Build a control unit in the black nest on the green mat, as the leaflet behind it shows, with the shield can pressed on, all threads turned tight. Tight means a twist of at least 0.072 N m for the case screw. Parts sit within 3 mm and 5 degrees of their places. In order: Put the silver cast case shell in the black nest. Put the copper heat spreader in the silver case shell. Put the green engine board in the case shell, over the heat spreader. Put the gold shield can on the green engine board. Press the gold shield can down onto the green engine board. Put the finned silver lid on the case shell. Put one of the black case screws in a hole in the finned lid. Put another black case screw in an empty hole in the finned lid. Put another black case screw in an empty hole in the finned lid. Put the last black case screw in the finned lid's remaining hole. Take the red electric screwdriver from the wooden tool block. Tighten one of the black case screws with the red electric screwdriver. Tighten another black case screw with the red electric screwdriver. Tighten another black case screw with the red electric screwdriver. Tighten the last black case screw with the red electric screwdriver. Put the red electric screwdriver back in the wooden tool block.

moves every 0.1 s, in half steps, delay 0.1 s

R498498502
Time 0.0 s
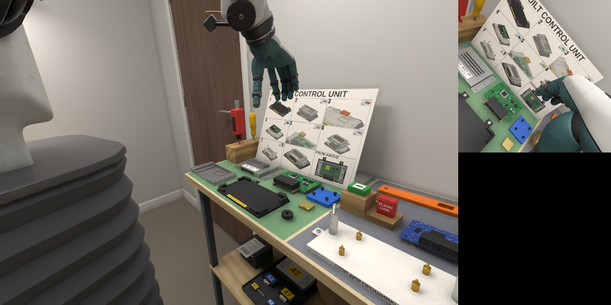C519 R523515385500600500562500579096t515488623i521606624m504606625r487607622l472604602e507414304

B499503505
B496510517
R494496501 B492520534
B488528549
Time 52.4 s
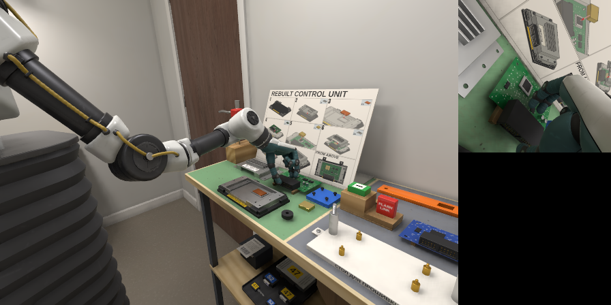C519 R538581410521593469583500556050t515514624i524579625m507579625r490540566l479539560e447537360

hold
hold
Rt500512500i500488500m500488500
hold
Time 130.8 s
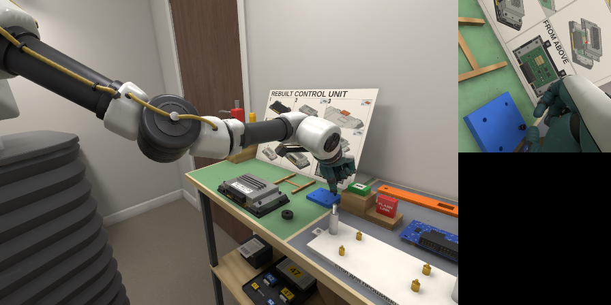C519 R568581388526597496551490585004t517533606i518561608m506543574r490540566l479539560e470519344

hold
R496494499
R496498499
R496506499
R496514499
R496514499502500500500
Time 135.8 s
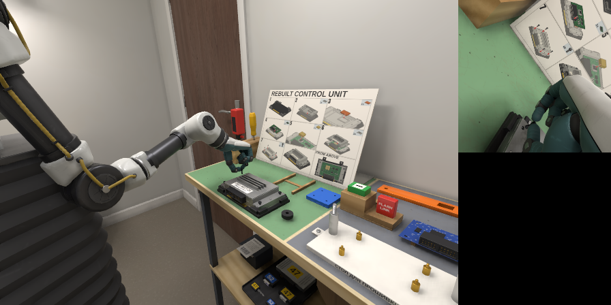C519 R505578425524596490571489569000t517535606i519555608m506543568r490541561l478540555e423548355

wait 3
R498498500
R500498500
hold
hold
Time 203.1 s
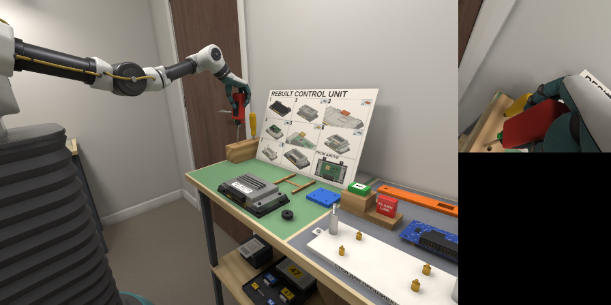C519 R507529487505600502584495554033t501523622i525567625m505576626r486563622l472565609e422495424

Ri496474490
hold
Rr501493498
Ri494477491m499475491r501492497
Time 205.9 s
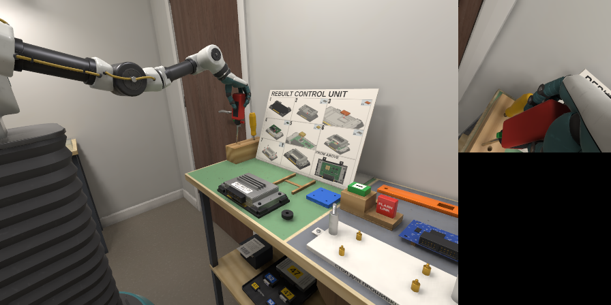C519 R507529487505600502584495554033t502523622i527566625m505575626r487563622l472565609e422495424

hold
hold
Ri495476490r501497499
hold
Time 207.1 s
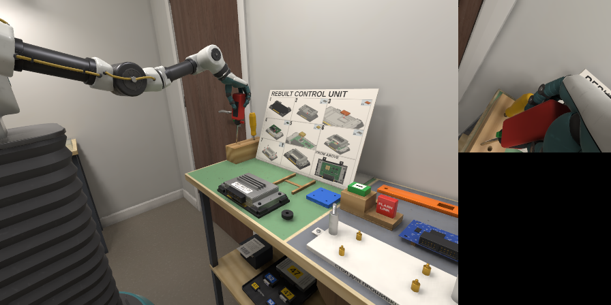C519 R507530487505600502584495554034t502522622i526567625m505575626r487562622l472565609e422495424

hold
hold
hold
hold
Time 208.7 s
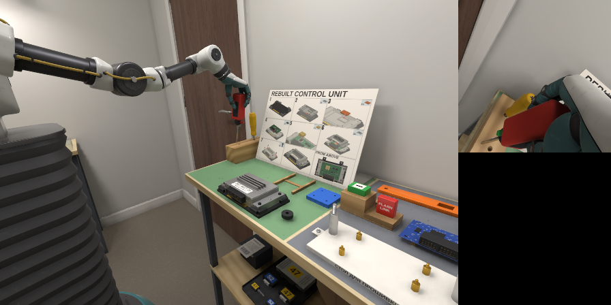C519 R507530487505600502584495554034t503523623i522569625m503575626r486563622l472565609e422495424

hold
hold
hold
hold
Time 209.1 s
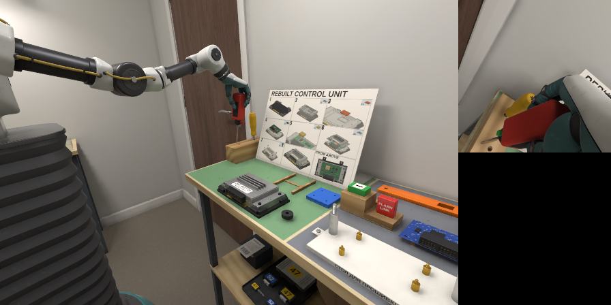C519 R507530487505600502584495554034t503523623i522569625m503575626r486563622l472565609e422495424

Rt514550477
hold
hold
hold
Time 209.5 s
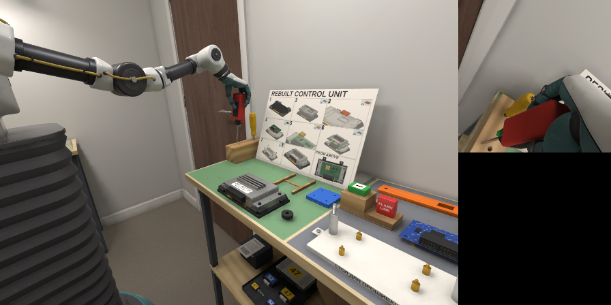C519 R507530487505600502584495554034t502523622i522569625m503575626r486563622l472565609e422495424

hold
hold
hold
hold
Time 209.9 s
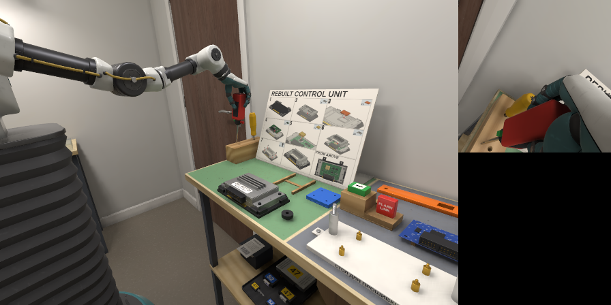C519 R507530487505600502584495554034t502523622i522569625m503575626r486563622l472565609e422495424

hold
hold
hold
hold
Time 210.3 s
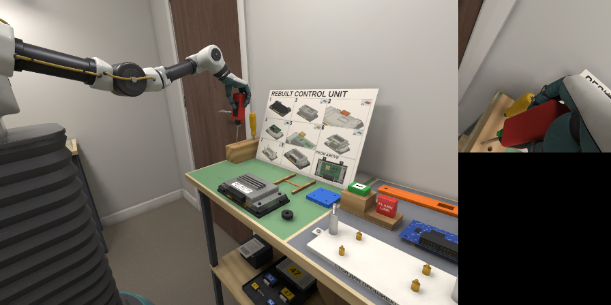C519 R507530487505600502584495554034t502523622i522569625m503575626r486563622l472565609e422495424

hold
hold
R496492499
R496486499
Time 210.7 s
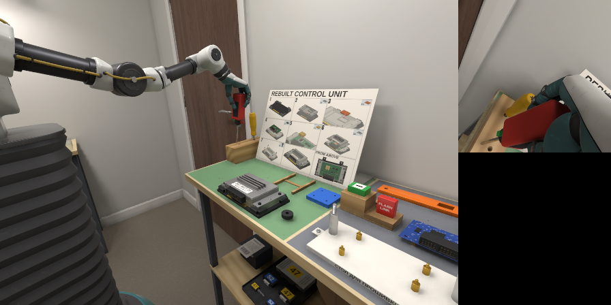C519 R507530487504600502584495554034t502523622i522569625m503575626r486563622l472565609e422495424

R496480499
R496476499i498471489r501498499
R496478499
Rt514550477i499470488m501477491r501498499
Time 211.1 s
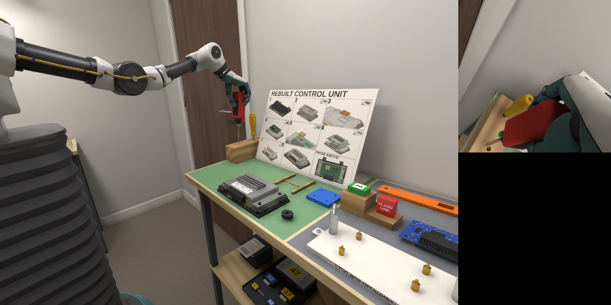C519 R507527487504600502584495554035t503523623i520570625m503575626r485562621l472565609e423495425

Ri501468487
hold
hold
R492494499498504498500
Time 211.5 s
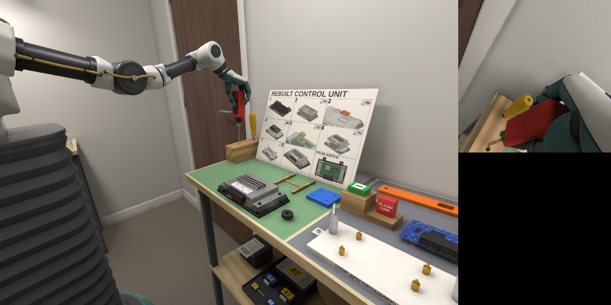C519 R507527487504600502584495554035t503522623i519570625m502575626r485562621l472565609e423494425

R488496498497508496500
R484498498497512494500
R484496498495514491500
R486496498495512491500
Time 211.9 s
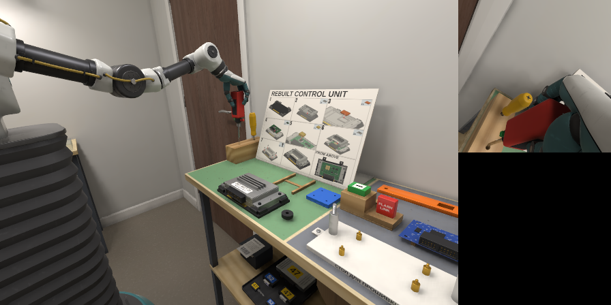C519 R506527487508600500587494549035t503522623i519570625m502575626r485562621l472565609e421496425

R488496500497508494500
R492494499498506498500
R496494499
hold
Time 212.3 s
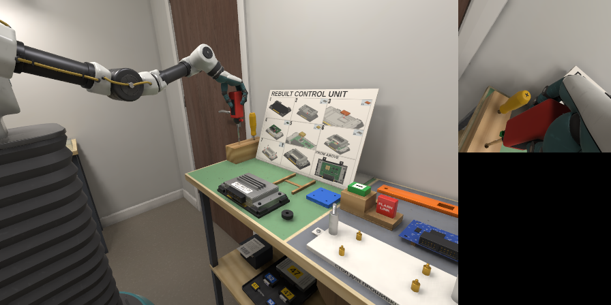C519 R505527487510599497589492544035t503522623i519570625m502575626r485562621l472565609e418498427

Rt512550476r501498500
hold
hold
R496496497r501500500
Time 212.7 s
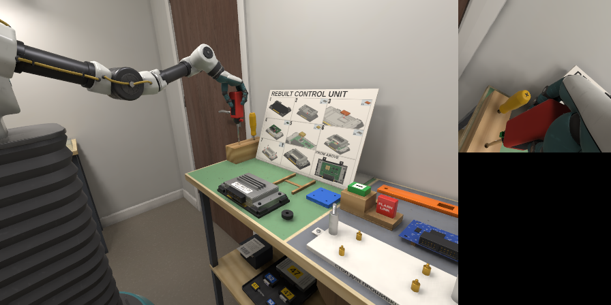C519 R505527487510599497589492544034t501523622i519569625m502575626r485562622l472565609e418498427

R498500498
R498504498
R498504500m502477492r502498500
R496504499
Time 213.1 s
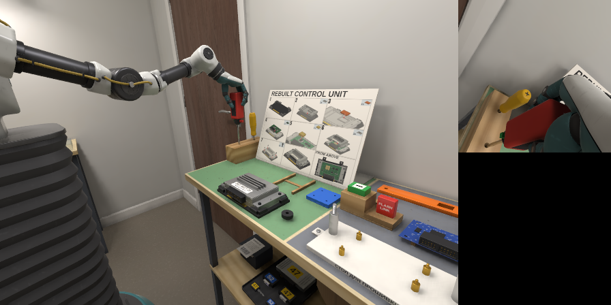C519 R505529487510599497589492544034t500523622i519569625m502575626r485563622l472565609e418498426

R496504499
R496504499r501499500
R496506499
hold
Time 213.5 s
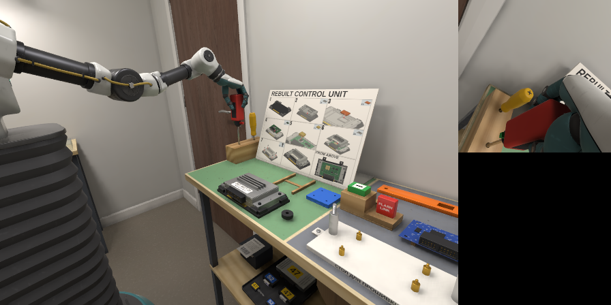C519 R505531487511599497589492544034t500523622i519569625m502575626r485563622l472565609e418499426

hold
hold
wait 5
R496508497
R496524497
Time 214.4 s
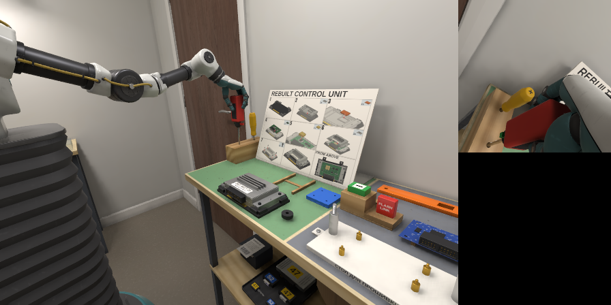C519 R505531487511599497589492544034t500523622i519569625m502575626r484563622l472565609e418499426

R496540497
R496540499
R494536499
R494526499
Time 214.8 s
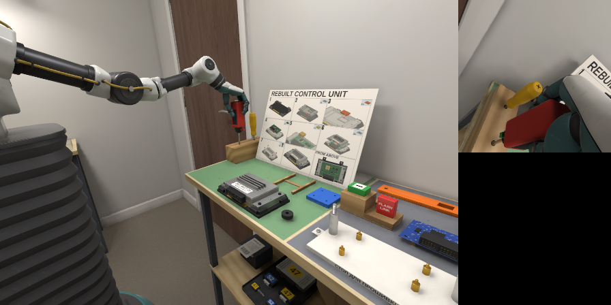C519 R505539487511599497589492544034t500523622i519569625m502575626r484563622l472565609e418501425

R496518499
R496510499
hold
hold
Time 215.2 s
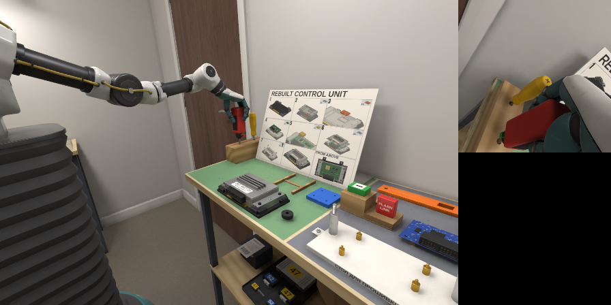C519 R505544487511599497589492544034t500523622i519569625m502575626r484563622l472565609e418502425

hold
R496496499t511539487i501475491m501483495r501500500
R496494497t503514498i501491498m500494499
R496480497t500499500i499501500m500501500r500501500l500501500
R496460497t500498499i499504500m500503500r499504500l500504500
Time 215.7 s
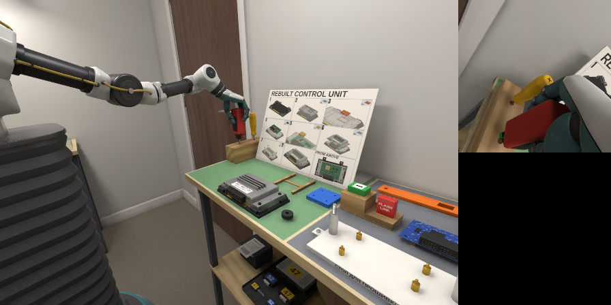C519 R505545487511599497589492544035t501522623i522568625m502575626r485563622l472565609e418502425

R496444499t500496499i499506500m500505500r499506500l500506500
R494434499t507484500i499517499m501515499r501518500l499521500
R485426490t511474501i500526499m501524499r500531499l500527498
R475420477t511481502i500519500m501516499r502526499l500520497
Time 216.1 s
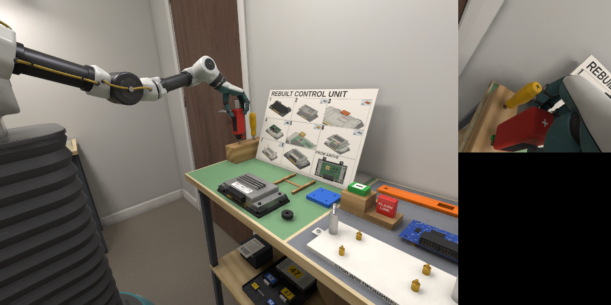C519 R505536486511599497589492544050t502515622i520578626m502583626r484572622l472574610e418501426

R457444458t507491501i501509500m501504499r503514499l502508497
R441476442t504499501i501501500l501504498
R430496430t502501500
R425498426t501501500
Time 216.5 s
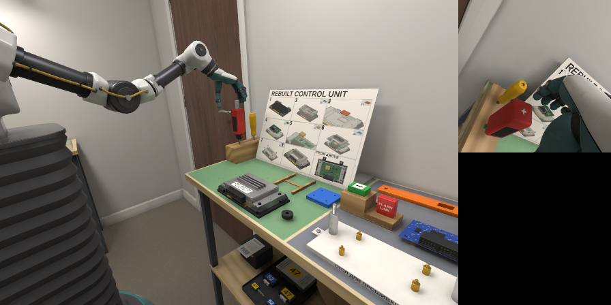C519 R498525479511599497589491544086t513496624i521597625m504597625r487597621l473592608e414509424

R430498430t501501500
R446500447
R466500467
R484500486
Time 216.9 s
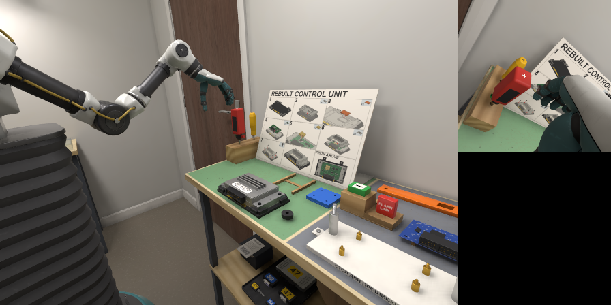C519 R486525466511599498589491544084t515497624i521597625m504596625r487597621l473595607e404522419

hold
hold
hold
hold
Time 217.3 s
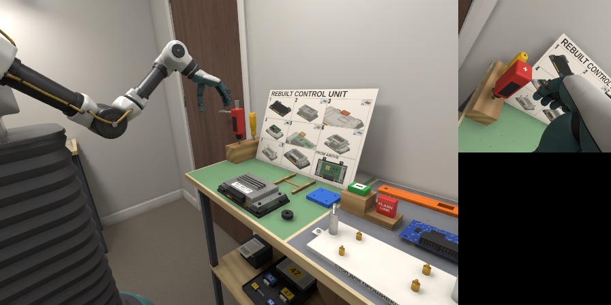C519 R484525464510599497589492544084t515497624i521597625m504596625r487597621l473595607e403523419

hold
hold
R498498502
hold
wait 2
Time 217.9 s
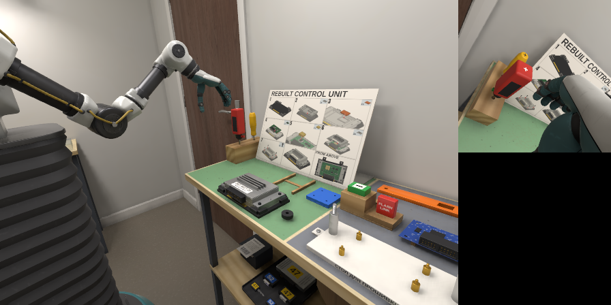C519 R484525465510599497589492544084t515497624i521597625m504596625r487597621l473595607e403523419

hold
hold
hold
hold
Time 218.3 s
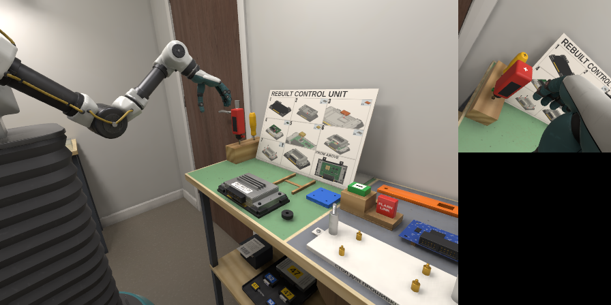C519 R484525465510599497589492544084t515497624i521597625m504596625r487597621l473595607e403523419

hold
hold
hold
hold
